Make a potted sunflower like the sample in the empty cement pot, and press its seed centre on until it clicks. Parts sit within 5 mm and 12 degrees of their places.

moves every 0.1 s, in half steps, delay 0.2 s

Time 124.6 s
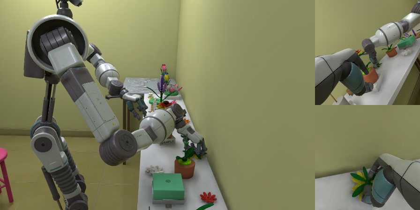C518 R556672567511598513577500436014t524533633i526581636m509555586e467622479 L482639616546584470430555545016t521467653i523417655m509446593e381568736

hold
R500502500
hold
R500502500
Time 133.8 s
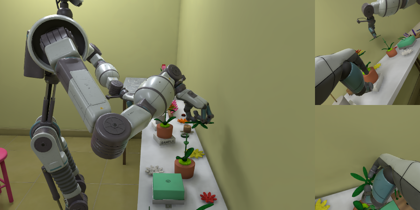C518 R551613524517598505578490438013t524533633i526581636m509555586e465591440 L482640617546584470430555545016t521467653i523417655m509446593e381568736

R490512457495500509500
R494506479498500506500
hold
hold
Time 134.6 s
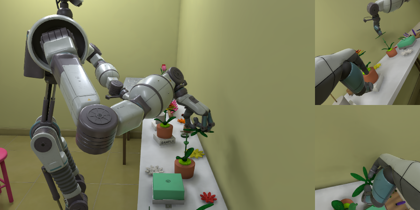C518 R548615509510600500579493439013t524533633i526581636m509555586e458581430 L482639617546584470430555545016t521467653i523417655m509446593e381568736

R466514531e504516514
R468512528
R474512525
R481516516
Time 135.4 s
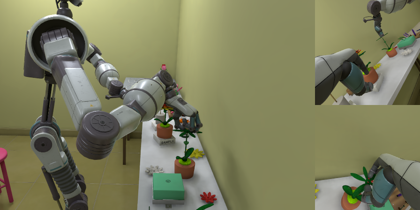C518 R537621518510600500579492439013t524533633i526581636m509555586e458588433 L482639616546584470430555545016t521467653i523417655m509446593e381568736

hold
hold
R500502500501500498500
R500506500503500500500
R500510500
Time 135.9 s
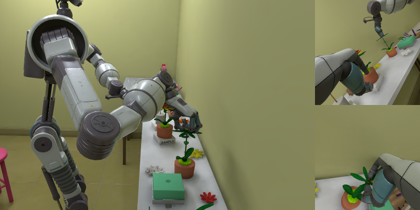C518 R537621518509600500579492439013t524533633i526581636m509555586e458588434 L482639617546584470430555545016t521467653i523417655m509446593e381568736

R500512500
R500512500
R500510500
R500510500
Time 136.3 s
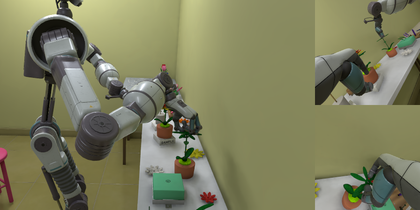C518 R537623518509600501579493439013t524533633i526581636m509555586e457589433 L482639616546584470430555545016t521467653i523417655m509446593e381568736

R500512500
R500512500
R500510500
R500510500
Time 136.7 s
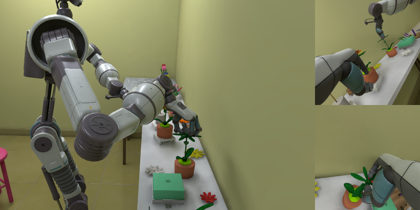C518 R537626518509600501579493439013t524533633i526581636m509555586e456589433 L482639617546584470430555545016t521467653i523417655m509446593e381568736

R500510500
R500510500
R500510500
R500512500
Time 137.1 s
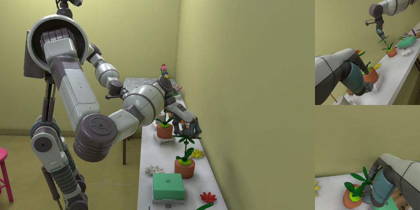C518 R537628518509600501579493439013t524533633i526581636m509555586e456590434 L482639617546584470430555545016t521467653i523417655m509446593e381568736

R500512500
R500510500
R500510500
R500510500
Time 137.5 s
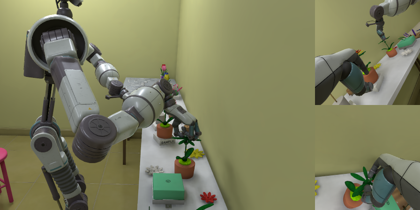C518 R537630518509600501579493439013t524533633i526581636m509555586e455591434 L482639617546584470430555545016t521467653i523417655m509446593e381568736

R500510500
R500506500
hold
hold
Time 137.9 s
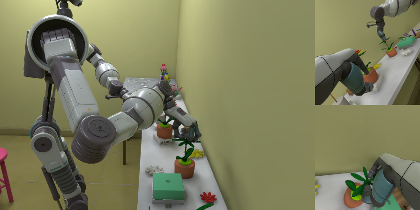C518 R537632518509600501579493439013t524533633i526581636m509555586e454592434 L482639617546584470430555545016t521467653i523417655m509446593e381568736

Ri501497499
Rt500499500i500500499m500500501
Rt500494500i499507499m500500505
Rt500491500i498511500m500500507
Rt501492500i499512500
Rt500493500i499506500
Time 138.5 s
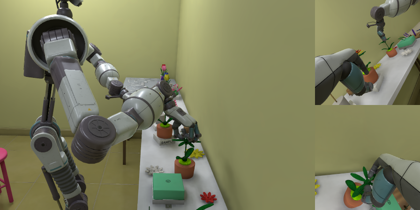C518 R537632518509600501579493439015t524532633i526582635m509554587e454592434 L482639617546584470430555545016t521467653i523417655m509446593e381568736

hold
Rt500498500
Rt500501500
R500498500e503494497
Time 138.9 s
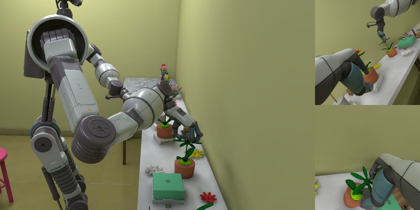C518 R537632518509600501579493439031t524522633i524593635m509555593e454592434 L482639617546584470430555545016t521467653i523417655m509446593e381568736

Re504494498
Rt500501500
hold
hold
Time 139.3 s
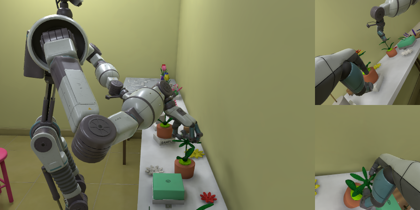C518 R537632518510600501579493439030t524523633i524593635m509555593e455591433 L482639616546584470430555545016t521467653i523417655m509446593e381568736

hold
R500472500
R500444503500500497500t500501500i500498500
R504436511501500493500t500505500i500495500
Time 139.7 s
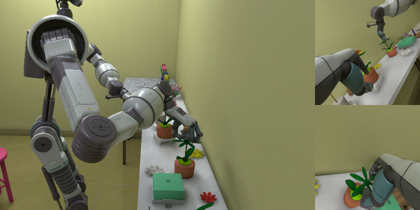C518 R537632518509600501579493439029t524524633i524593635m509555593e455591433 L482639617546584470430555545016t521467653i523417655m509446593e381568736

R512452523502500491500t500508500i501492500
R528482550505502488500t500511500i501490500e529532543
R543514576507502485500t500500499i500499500e535556567
R547538590509502484500t500499499i500500499m500500497e529568577
